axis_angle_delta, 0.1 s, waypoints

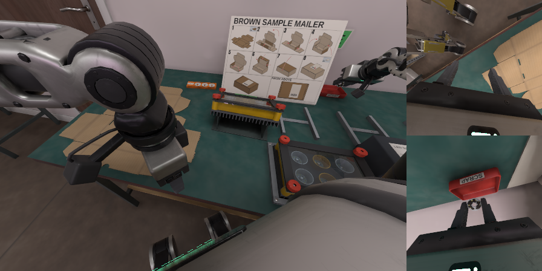R 396 -813 63, 54 -45 -71, 64 77 0, 31. L 254 -14 108, 0 -1 -100, 99 17 0, 70. Base. Head -23 50. Camera 111 -30 373, 59 -25 -77, -39 -92 0

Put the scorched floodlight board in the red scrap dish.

right position: 0.4 -0.1 -0.7; rotation: 0.32 0.62 0.71 0.7; gripper: 2.9
left position: 0.0 0.0 0.0; rotation: 0.50 0.29 0.81 0.3
base: 0.0 0.0 0.0
head: 0.6 -0.1
